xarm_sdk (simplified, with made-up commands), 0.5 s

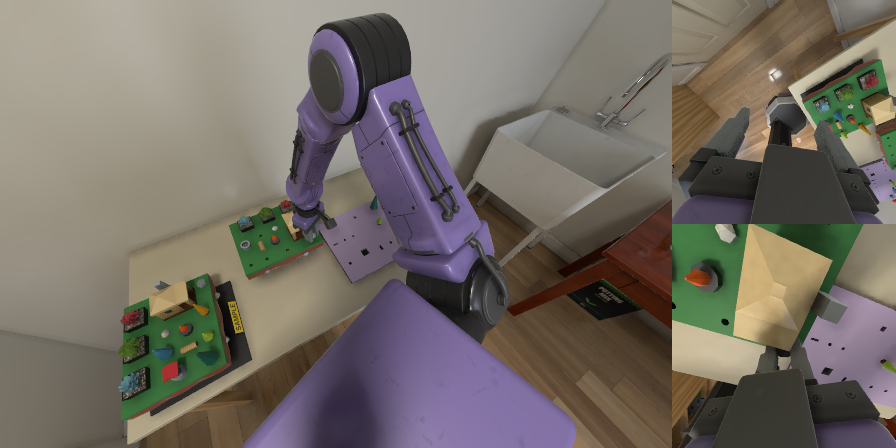R 447 -290 118, 0 0 -100, 24 -97 0, 21. L 400 390 341, 0 0 -100, 50 -87 0, 94. Base. Head -45 53. Camera 103 -53 718, 42 -43 -80, -71 -70 0
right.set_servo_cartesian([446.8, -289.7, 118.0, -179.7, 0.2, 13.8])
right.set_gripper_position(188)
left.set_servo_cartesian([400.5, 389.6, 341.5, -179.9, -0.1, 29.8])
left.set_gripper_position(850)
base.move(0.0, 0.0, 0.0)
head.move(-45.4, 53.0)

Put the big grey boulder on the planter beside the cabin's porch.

right.set_servo_cartesian([445.6, -289.7, 99.8, -179.8, 0.1, 13.8])
right.set_gripper_position(1)
left.set_servo_cartesian([400.2, 389.6, 341.5, -179.9, -0.1, 29.8])
